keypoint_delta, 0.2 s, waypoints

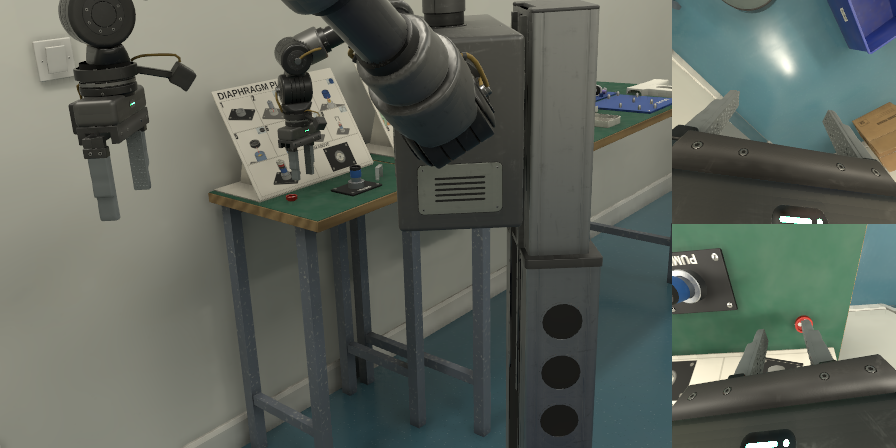R -116 496 1832, 1 100 0, -59 1 -81, 45. L -267 249 874, 0 100 0, -6 0 -100, 110. Base. Camera 563, -2 33 94, 100 7 0

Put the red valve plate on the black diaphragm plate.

R474510490496501502501500498 L500500500 B500500500
